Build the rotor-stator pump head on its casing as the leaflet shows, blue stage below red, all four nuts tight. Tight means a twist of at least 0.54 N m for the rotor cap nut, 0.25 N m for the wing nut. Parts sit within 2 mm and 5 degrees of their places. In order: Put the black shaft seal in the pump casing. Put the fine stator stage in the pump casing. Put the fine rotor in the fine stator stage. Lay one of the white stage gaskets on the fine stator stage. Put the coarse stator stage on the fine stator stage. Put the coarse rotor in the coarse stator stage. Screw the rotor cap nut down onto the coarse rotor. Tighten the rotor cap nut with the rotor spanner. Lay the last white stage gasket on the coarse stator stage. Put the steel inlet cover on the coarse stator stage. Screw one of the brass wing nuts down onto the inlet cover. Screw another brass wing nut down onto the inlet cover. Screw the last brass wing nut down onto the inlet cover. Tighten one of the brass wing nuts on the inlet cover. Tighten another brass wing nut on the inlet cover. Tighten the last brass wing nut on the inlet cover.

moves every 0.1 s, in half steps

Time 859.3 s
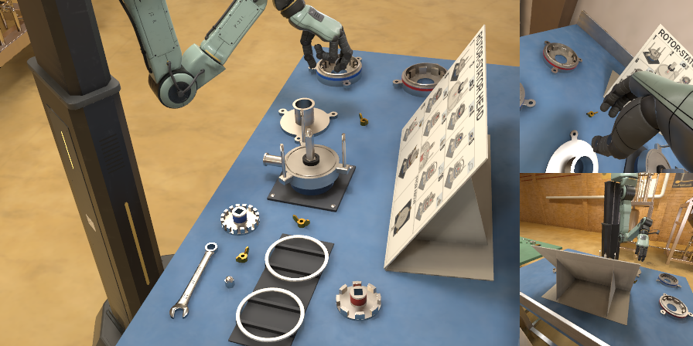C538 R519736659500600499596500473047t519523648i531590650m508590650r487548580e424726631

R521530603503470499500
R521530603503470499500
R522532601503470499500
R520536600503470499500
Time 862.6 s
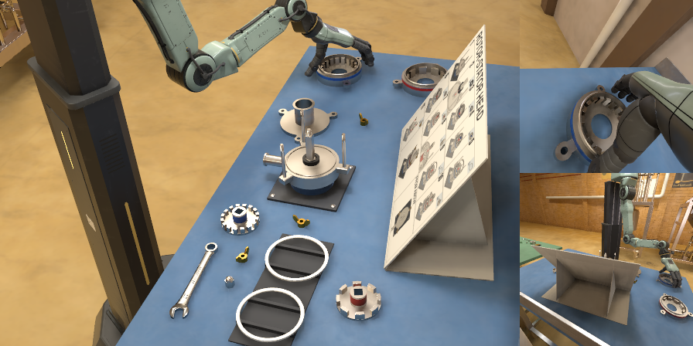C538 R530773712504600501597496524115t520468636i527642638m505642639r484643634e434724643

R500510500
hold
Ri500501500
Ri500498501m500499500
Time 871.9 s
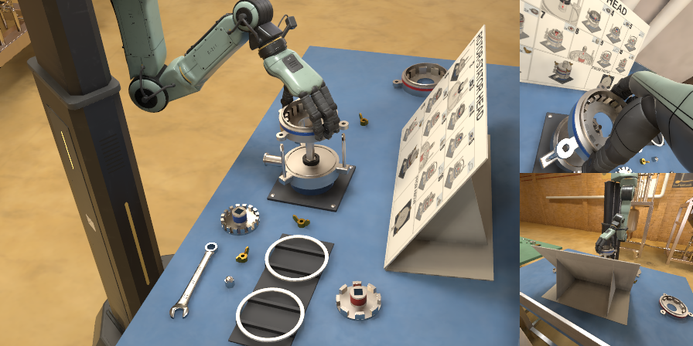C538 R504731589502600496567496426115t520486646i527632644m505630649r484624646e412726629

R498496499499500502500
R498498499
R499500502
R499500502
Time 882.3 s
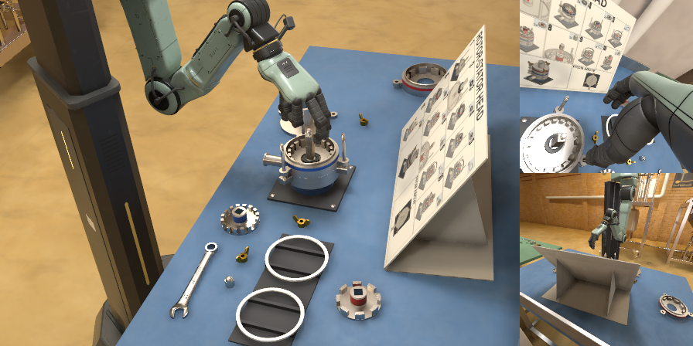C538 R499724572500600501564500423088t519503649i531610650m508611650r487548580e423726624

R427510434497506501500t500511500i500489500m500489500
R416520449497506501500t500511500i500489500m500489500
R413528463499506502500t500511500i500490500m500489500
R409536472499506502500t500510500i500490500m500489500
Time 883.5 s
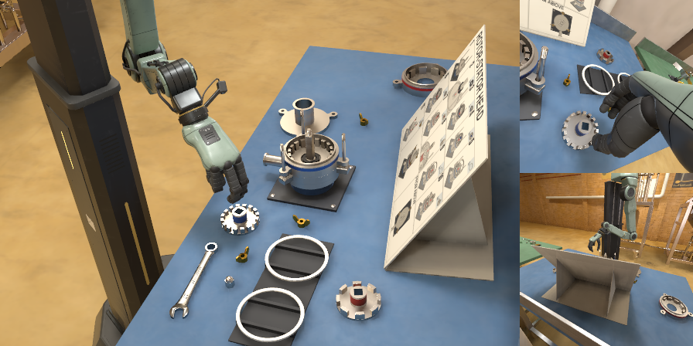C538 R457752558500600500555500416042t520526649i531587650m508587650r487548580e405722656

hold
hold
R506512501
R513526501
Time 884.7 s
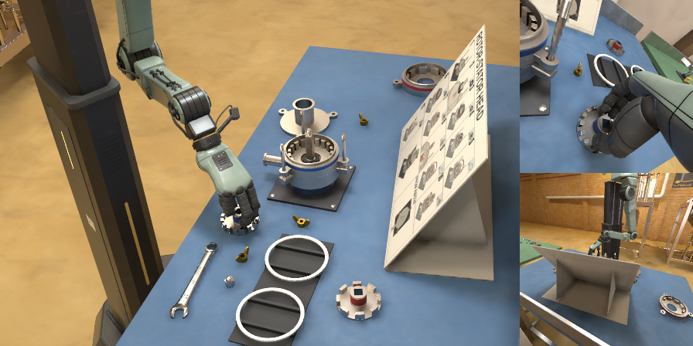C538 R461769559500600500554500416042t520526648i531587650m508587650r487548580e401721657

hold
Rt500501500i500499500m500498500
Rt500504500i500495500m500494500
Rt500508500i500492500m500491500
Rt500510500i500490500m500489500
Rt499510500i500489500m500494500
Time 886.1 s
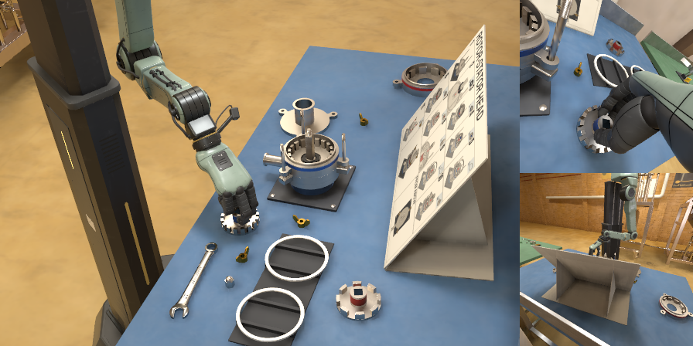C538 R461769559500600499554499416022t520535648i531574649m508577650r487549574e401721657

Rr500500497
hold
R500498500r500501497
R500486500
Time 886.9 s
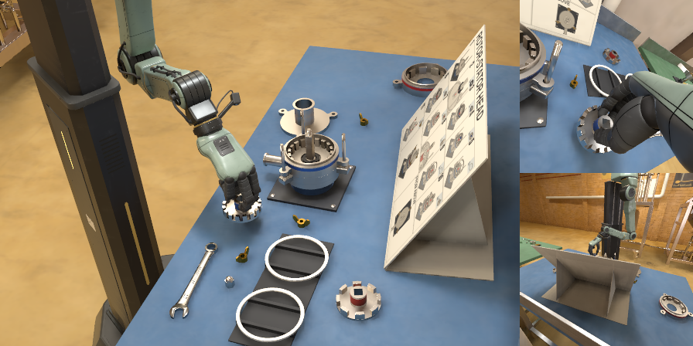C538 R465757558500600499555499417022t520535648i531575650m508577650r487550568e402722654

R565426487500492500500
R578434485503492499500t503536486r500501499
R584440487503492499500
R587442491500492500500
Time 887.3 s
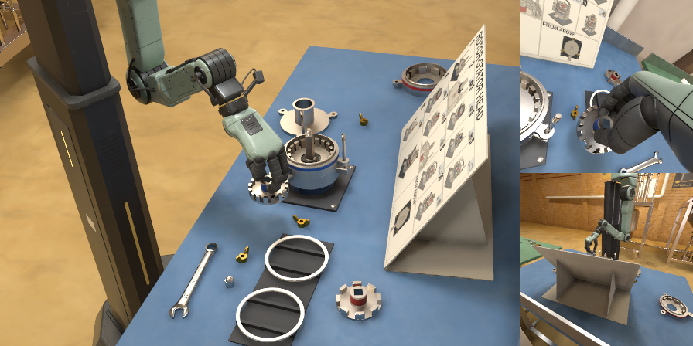C538 R482743555500600500560500420022t520535648i531575650m508577650r487551567e409726637

R589444494500492500500
R589446499501492498500
R588448505501492498500
R585448513501492498500
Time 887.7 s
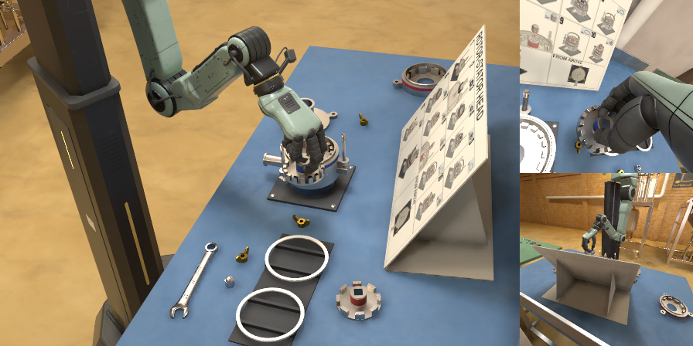C538 R502732555500600500565500424022t520535648i531575649m508577650r487551567e424726621

R583448525501492498500
R568448547498494499500
R548452568500492500500
R514464583501492498500
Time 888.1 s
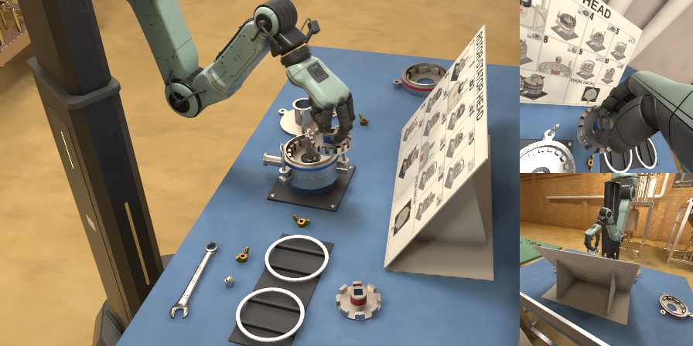C538 R515722567500600499569500428022t520535648i531575650m508577650r487551567e436724616

R481480591501492498500
R459500590501492498500
R449516579500492500500
R456534555502494501500
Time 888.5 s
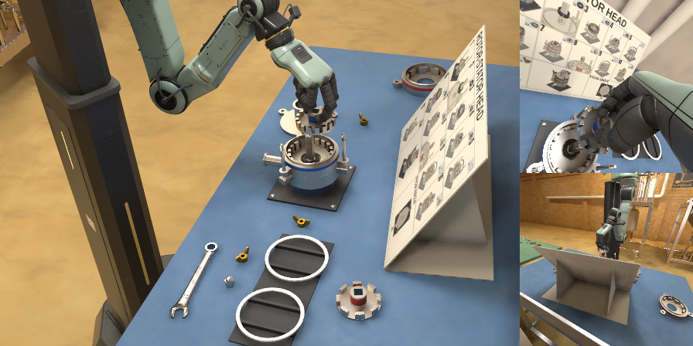C538 R507723586500600498573499432022t520535648i531574649m508577650r487551567e426726624

R469544533502496501500
R485540514
R495530504503498499500
R500516500
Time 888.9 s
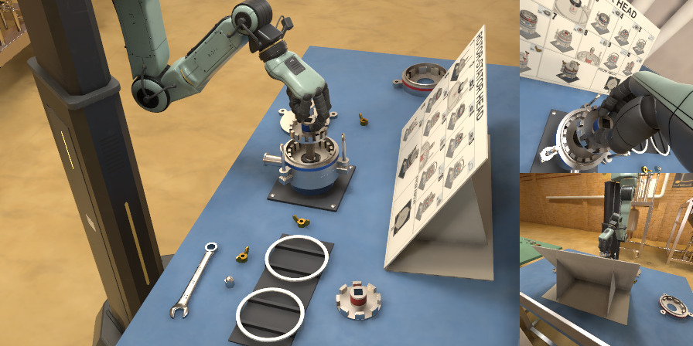C538 R504732589500600500574500433022t520535648i531574649m508577650r487551567e414726628

hold
hold
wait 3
R499500502498502499500
R499502502
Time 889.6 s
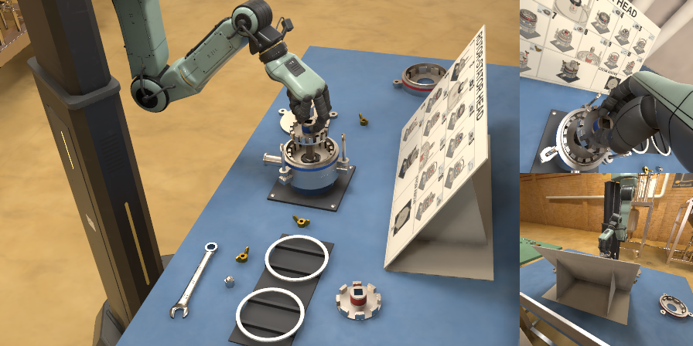C538 R504732589501600500574499432022t520535648i531574649m508577650r487551567e413726629

R499504502500502500500
R500504500500502500500
R500506500
R500506500
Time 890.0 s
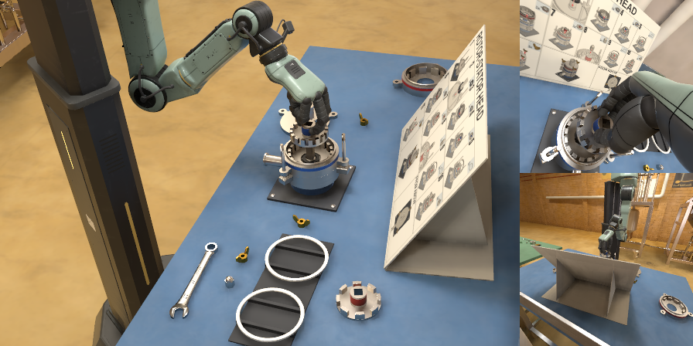C538 R504734589501600499573499432022t520535648i531574649m508577650r487551567e412726629

hold
R499500502t502536485m499480492
R499498502
hold
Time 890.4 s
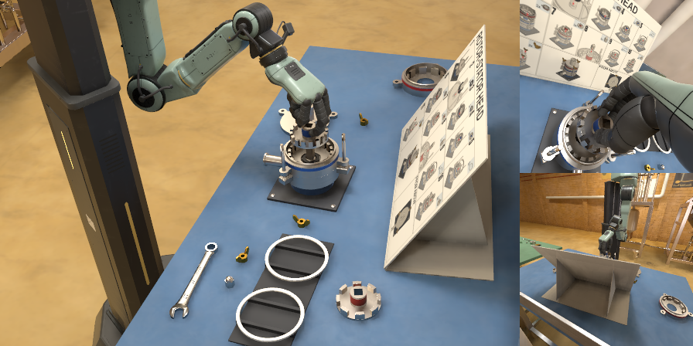C538 R504735589501600499573499432022t519535648i531575650m508577651r487551567e411726629

R500500500
R500512500
R498524499
R497536501
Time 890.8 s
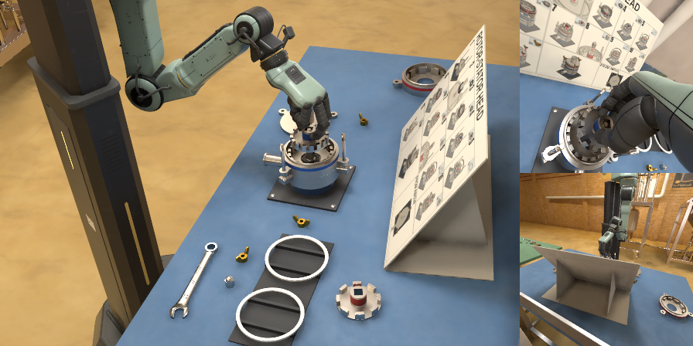C538 R504738589501600500573499432021t519536648i531575650m508578651r487551567e409726630

R499542502
R500542500
R498536499
R498524499
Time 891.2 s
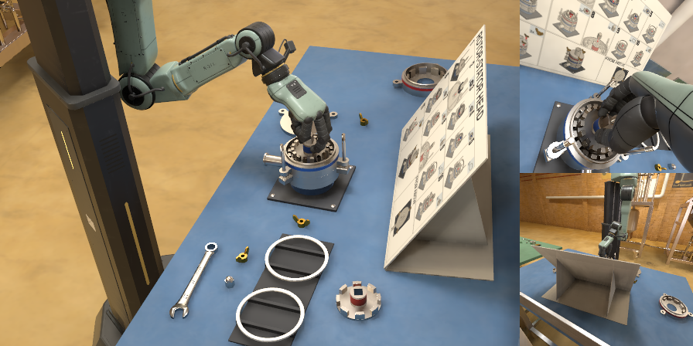C538 R504747589501600499573499432021t519536648i531575650m508578651r487551567e404726632

R498516499
R498508499
hold
hold
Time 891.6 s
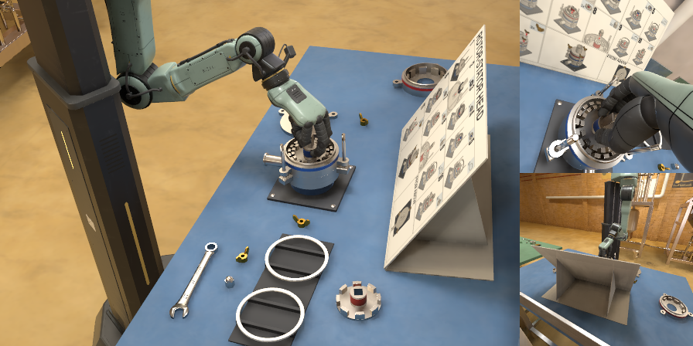C538 R504749589501600499573499432021t519536648i531575650m508577651r487551567e403725632

R500498500
hold
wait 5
Rt504535486m500479491
R500500500t503525492i498487496m500485494
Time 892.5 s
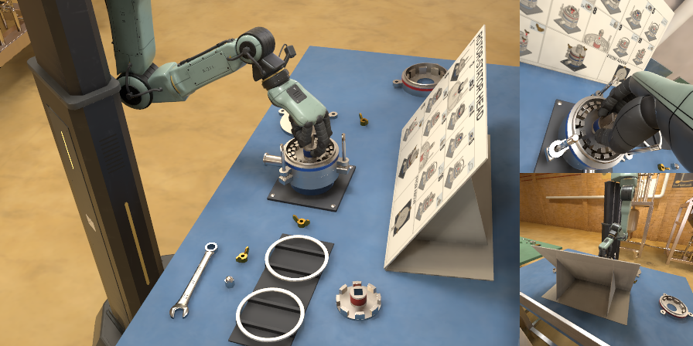C538 R504749589501600499573499432021t519535648i531575650m508578651r487551567e403726632

Rt501508498i499496499m500495498
Rt499500500i500501500m499500500
Rt500500499m499501500
Rt500500499i500501500
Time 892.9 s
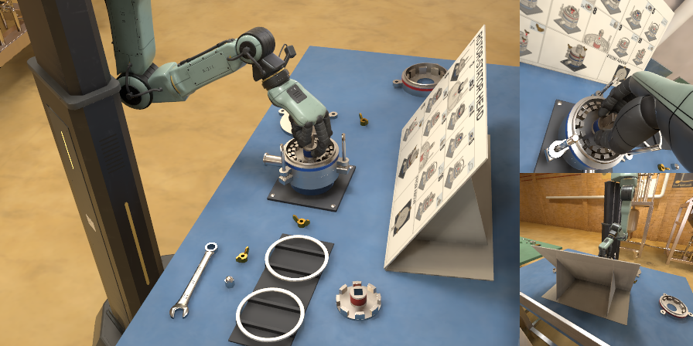C538 R504749589501600499573499432025t519533649i531576650m507579651r487551567e403726632

Ri500501500m500501500
Rt500498500i500504500m500503500
Rt500494500i500508500m500507499r500498504
Rt500491501i500509500m501508499r500499506
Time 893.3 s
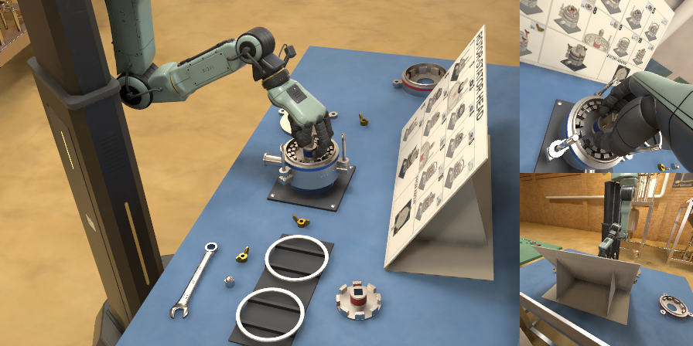C538 R504749589501600499573499432035t519529648i531582650m507584650r487550569e403726632

Rt500495500m501505499r500499508
Rm501501500r500499507
Rr500499506
R500494500m500499500r500499504
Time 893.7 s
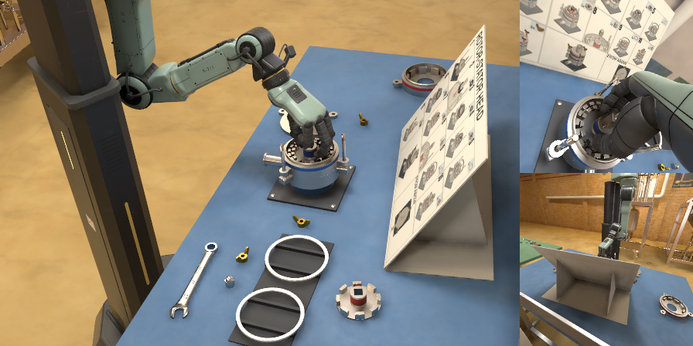C538 R504749589501600499573499432041t519526648i531586650m508587650r487549578e403726632

R500472500t500500501
R498448499
R498424499
R498412492500498500500
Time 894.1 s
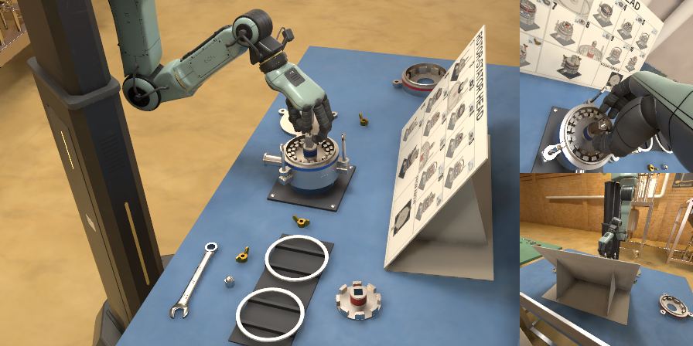C538 R504736588501600499573498432042t519526649i531586650m508586650r487549579e408726630

R492430465499494502500
R486456436501490503500
R482476420502488501500
R481488414500488500500
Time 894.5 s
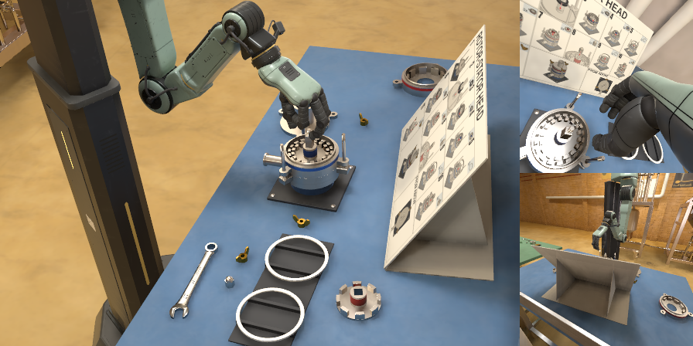C538 R501727574501600500578499438041t519526649i531586650m508586650r487549579e419726626

R481498414499488502500
R480506412499488502500
R478512406500486500500
R478518404498486499500
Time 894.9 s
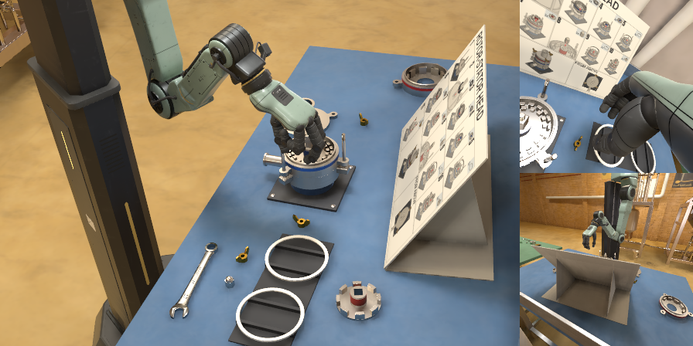C538 R496729554501600500585499447041t519526649i531586650m508586650r487549579e425726618

R478526404497486501500
R478534406497486501500
R479542409500488500500
R480552416500488500500
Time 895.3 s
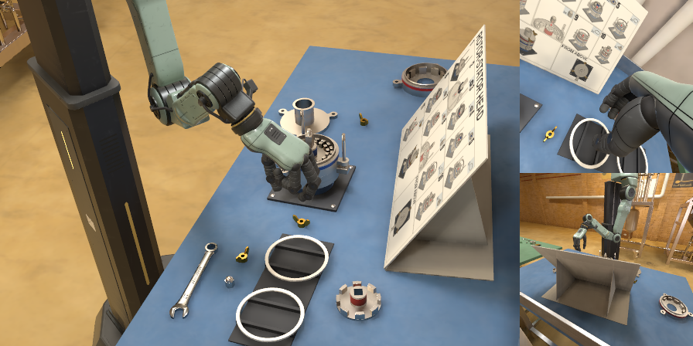C538 R491737533501600501590500456041t519526649i531586650m508586650r487549579e427724608

R482562427497486501500
R488574442497486501500
R493574461497490501500
R497562482498492499500
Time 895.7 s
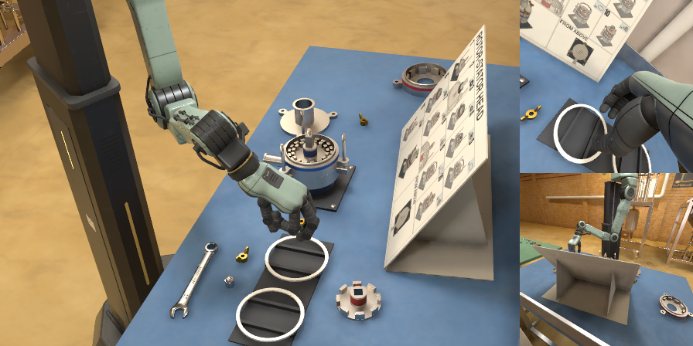C538 R489753521500600501594500465041t519526649i531586650m508586650r487549579e427723602

R499542495498494499500
R500520500
hold
hold
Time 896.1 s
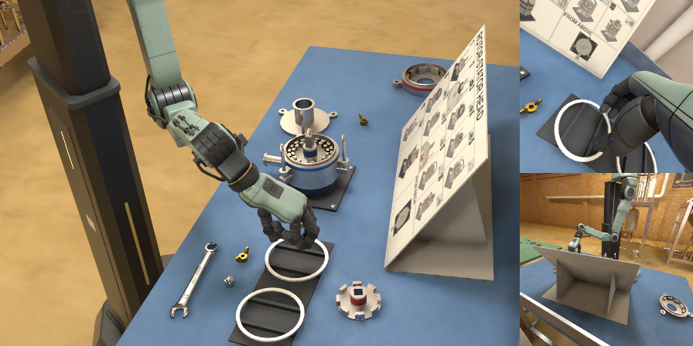C538 R489757521501600500594499467041t519526649i531586650m508586650r487549579e427723602

hold
Rt500495501i500508500m500503500r500500501
Rt500475501i500530497m500518499r499501513
Rt500452493i498552487m499540494r497520541
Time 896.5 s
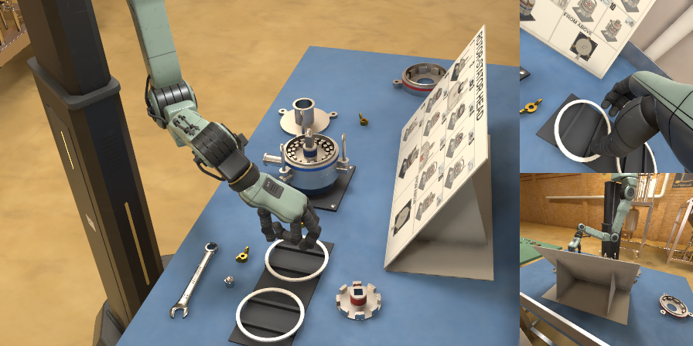C538 R489757521501600500594499467070t519511651i531605649m508597650r486548587e427723603

Rt501441479i497557478m498555484r496571553
Rt500457479i496538481m497548481r496602529
Rt498476484i498519487m498528485r500584502
Rt500491491m499513490r502538490
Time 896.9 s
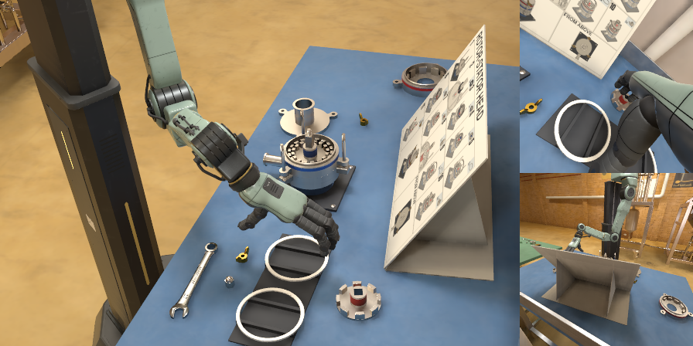C538 R489757521501600500594499467115t518458629i527654627m506651631r483648628e427723603

Rt501497496m500506495r502514492
Rt501502501i500499501m500500501r500504499
R502508504t500510509i500495505m500494506r500499503
R508520507t500512510i500492508m500490509r500492508
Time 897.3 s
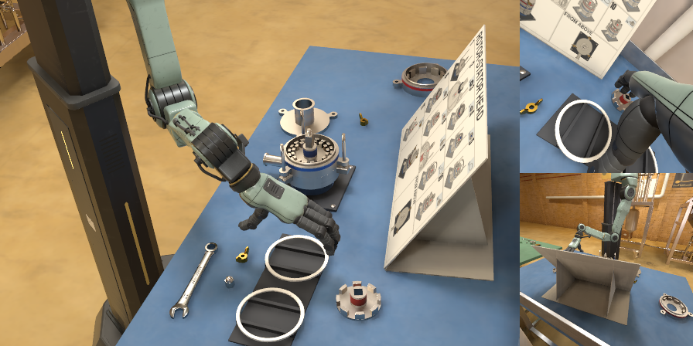C538 R489758521501600500594499467115t519463632i527652629m506651632r484652627e427723603

R511530509t500511508i500490509m500489509r500489509
R513532510499500502500t500509505i500489509m500490508r500489509
R510534511i500494505m500495504r500495504
R507536509i500494504m500496503r500496503
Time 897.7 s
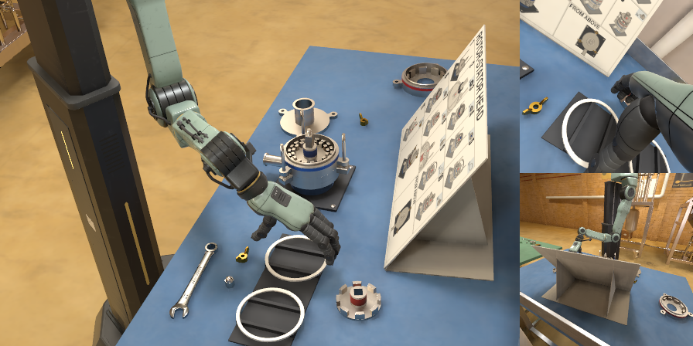C538 R492765523499600500594500467115t519473639i527641639m506640641r484641636e427724605

R504536505t500499500i500498501m500499500
R502534501t500490494i500499500r500499500
R500532500t500494497i500499501m500500501r500499501
R500526500t500500499
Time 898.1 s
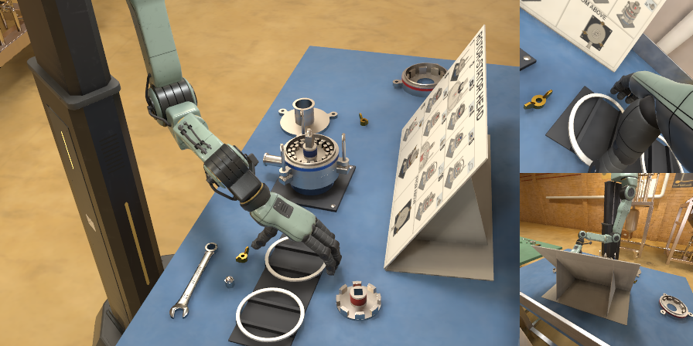C538 R492773524500600500594500467115t519467636i527639640m506639641r484640637e426724607

R500516500t500503501
Rt500504501
Rt500505503i500496501m500498500
Rt501515507i500490504m500494501
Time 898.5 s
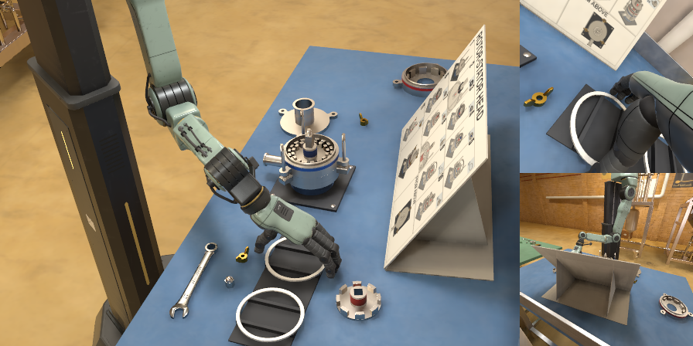C538 R492774524500600500594500467115t519474639i527636642m506638642r484639638e426724607

Rt500501501i500500501m500499500
Rt500501501i500500502m500498503r500496503
Rt500500501i500500501m500496504r500495503
Rt500507504i500495503m500496503r500494503
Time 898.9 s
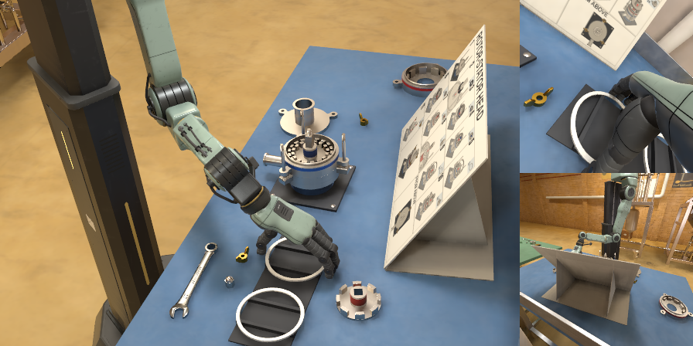C538 R492774524500600500594500467115t519478642i527634644m506634646r484635640e426724607

Rt500505503i500494503m500494503r500494503
Ri500495503m500495503r500496503
Rt500499499i500499500m500499500r500495503
Rt500504500i500498500
